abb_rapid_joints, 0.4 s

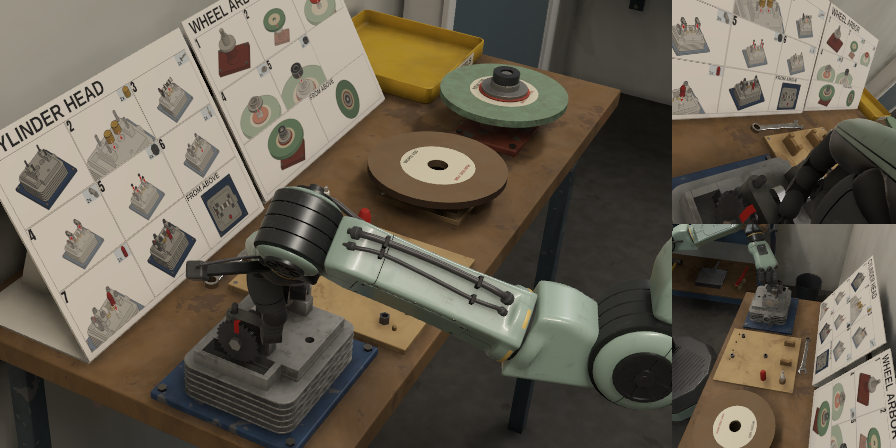R joints -37 18 91 -40 -95 67, 600 229 110, 6 -4 -100, 78 -62 7, 1, tips 21 42 128, 25 69 131, 8 54 76, -13 52 67. Torso joints 774. Camera -163 904 918, 59 -60 -55, -69 -72 5
MoveAbsJ [-36.9,18.3,90.8,-39.5,-95.1,66.8], vmax, fine, tool0;
g_MoveTo 0.9;
Set_thumb [20.9,41.5,128.2];
Set_index [24.6,68.9,130.7];
Set_middle [8.3,54.1,75.7];
Set_ring [-13.4,52.2,67.4];
Set_torso [773.9];

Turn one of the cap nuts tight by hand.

MoveAbsJ [-37.9,21.5,86.0,-42.1,-101.6,76.3], vmax, fine, tool0;
g_MoveTo 0.0;
Set_thumb [24.7,60.6,117.2];
Set_index [27.9,50.5,118.4];
Set_middle [8.3,53.2,76.2];
Set_ring [-13.4,52.3,67.4];
